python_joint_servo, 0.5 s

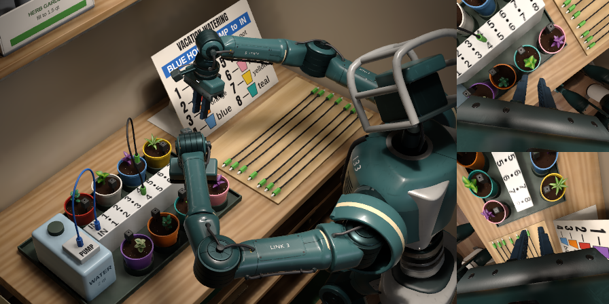R joints 95 13 -76 55 -92 97 -25, 598 -73 217, 8 14 -99, 93 -37 2, 22. L joints 99 46 -89 101 -80 81 -9, 486 155 180, 11 -24 -96, -90 -44 1, 22. Torso joints 373. Base. Camera -139 1213 1488, 33 -64 -69, -89 -46 1
right.servo_j([1.666, 0.230, -1.318, 0.962, -1.598, 1.697, -0.445])
right.gripper.move(0.022)
left.servo_j([1.725, 0.805, -1.546, 1.757, -1.391, 1.419, -0.159])
left.gripper.move(0.022)
torso.move(0.373)
base.move(0.000, 0.000, 0.000)

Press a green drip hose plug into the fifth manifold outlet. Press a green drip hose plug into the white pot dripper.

right.servo_j([1.685, 0.219, -1.335, 0.938, -1.593, 1.753, -0.489])
left.servo_j([1.734, 0.785, -1.551, 1.748, -1.390, 1.442, -0.157])
